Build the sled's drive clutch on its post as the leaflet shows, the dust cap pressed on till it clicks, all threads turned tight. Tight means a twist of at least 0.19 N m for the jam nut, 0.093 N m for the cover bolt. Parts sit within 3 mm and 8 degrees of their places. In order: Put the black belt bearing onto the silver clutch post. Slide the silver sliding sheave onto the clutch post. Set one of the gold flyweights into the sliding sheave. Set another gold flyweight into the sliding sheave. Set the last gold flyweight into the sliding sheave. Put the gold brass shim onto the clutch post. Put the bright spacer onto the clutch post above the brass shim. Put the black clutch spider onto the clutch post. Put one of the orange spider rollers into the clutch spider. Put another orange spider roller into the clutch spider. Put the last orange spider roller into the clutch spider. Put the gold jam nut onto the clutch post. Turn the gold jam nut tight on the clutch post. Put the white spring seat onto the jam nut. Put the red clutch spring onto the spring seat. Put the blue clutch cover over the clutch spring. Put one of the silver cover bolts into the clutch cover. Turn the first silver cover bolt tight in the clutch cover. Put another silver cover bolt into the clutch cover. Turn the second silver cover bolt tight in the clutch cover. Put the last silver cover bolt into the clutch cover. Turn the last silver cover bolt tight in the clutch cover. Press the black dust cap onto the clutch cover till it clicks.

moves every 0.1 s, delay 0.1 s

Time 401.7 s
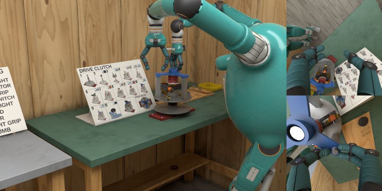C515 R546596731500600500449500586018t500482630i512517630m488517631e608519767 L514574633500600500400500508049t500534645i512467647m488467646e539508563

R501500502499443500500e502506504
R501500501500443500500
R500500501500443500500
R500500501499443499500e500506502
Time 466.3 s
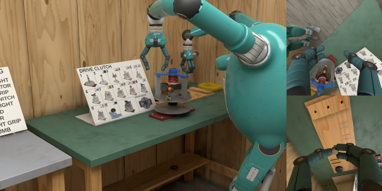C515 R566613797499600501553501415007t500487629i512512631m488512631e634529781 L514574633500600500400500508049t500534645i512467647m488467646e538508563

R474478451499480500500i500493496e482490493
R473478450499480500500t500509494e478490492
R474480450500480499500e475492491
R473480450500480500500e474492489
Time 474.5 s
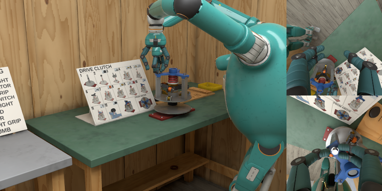C515 R520595708501600499521501598017t500482629i512517630m488517631e584511736 L514574633500600500400500508049t500534645i512467647m488467646e539507563

R501501500500444501500
R501501501500444501500e501508510
R501498501500444500500
R502500500500444499500e500509507
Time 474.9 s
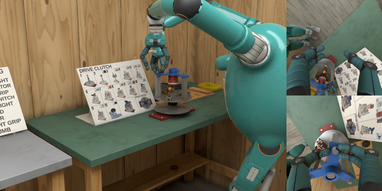C515 R520595708500600500441500581017t500482629i512517630m488517631e584515740 L514574633500600500400500508049t500534645i512467647m488467646e539507563

R501501500499444499500
R500500501499444499500e500509507
R500500502499444500500
R500500501499444500500
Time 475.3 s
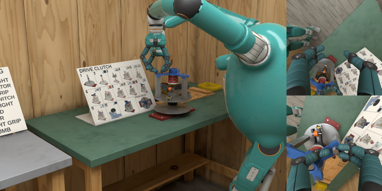C515 R520595708500600500400500509017t500482629i512517630m488517631e584519743 L514574633500600500400500508049t500534645i512467647m488467646e539507563

R500500501500444499500e499509504
R499500501500444500500
R499500500499443500500e499507503
R499501501500444499500
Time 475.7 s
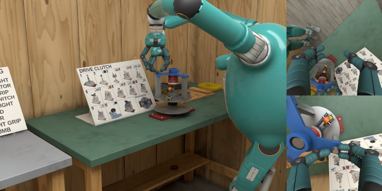C515 R520595709500600500428500431017t500482629i512517630m488517631e584523745 L514574633500600500400500508049t500534645i512467647m488467646e539507563

R499500501500444499500
R499500500499444499500e499508502
R498500500499444500500
R498500499500444500500
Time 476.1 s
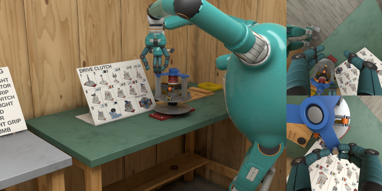C515 R520595709500600500505500400017t500482629i512517630m488517631e583527746 L514574633500600500400500508049t500534645i512467647m488467646e539507563

R499501499500444500500e498506501
R499500499500444500500
R499501500500449500500
R500501499500456499500e499504500
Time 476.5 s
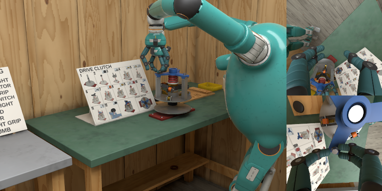C515 R519595709500600500578500437017t500482629i512517630m488517631e583530747 L514574633500600500400500508049t500534645i512467647m488467646e539507563

R500501499500466499500
R500500499500475500500
R500500500500486500500
hold
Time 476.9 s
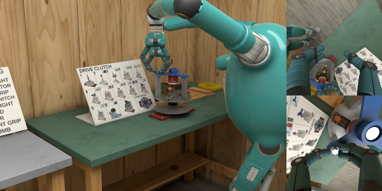C515 R519596708500600501598500479017t500482629i512517630m488517631e582531747 L514574633500600500400500508049t500534645i512467647m488467646e539507563

hold
hold
R500500500500501500500
Rt500504500i500496500m500496500
R500500501500501500500t500505500i500495500m500495500
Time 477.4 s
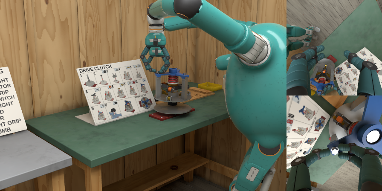C515 R519595708500600501598500480017t500483629i512517630m488517631e582531747 L514574633500600500400500508049t500534645i512467647m488467646e539507563

Rm500495500
R500500500t500504500i500495500m500495500
Rt500498500i500495500m500500499
Rt500501499i500498499m500497499
Rt500504497i500497497m500496497
